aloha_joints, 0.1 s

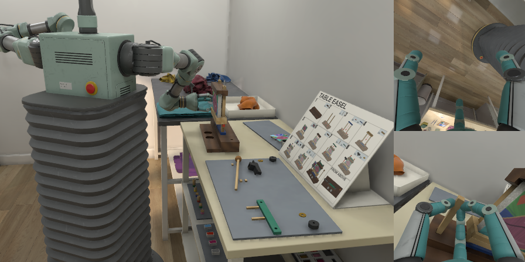R joints 86 7 -142 79 110 -154 -54, 599 -301 150, 44 -90 1, -90 -44 0, 8, tips 0 -17 145, 6 7 142, -6 7 142. L joints 105 76 -84 132 -119 129 -78, 322 352 280, -1 0 -100, 0 -100 0, 142, tips 0 82 146, 72 -41 146, -72 -41 146. Torso joints 393. Base. Camera -999 -752 571, 89 30 -33, 33 -94 2
[1.834, 1.329, -1.470, 2.311, -2.083, 2.246, -1.358, 1.00, 0.000, 0.082, 0.146, 0.072, -0.041, 0.146, -0.072, -0.041, 0.146, 1.500, 0.123, -2.481, 1.371, 1.915, -2.685, -0.945, 0.06, 0.000, -0.017, 0.145, 0.006, 0.007, 0.142, -0.006, 0.007, 0.142, 0.393, 0.000, 0.000, 0.000]

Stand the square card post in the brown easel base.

[1.834, 1.329, -1.470, 2.311, -2.083, 2.246, -1.358, 1.00, 0.000, 0.083, 0.147, 0.071, -0.041, 0.146, -0.072, -0.041, 0.146, 1.490, 0.128, -2.477, 1.363, 1.901, -2.682, -0.950, 0.00, 0.000, -0.003, 0.138, -0.003, -0.002, 0.135, 0.003, -0.002, 0.136, 0.393, 0.000, 0.000, 0.000]
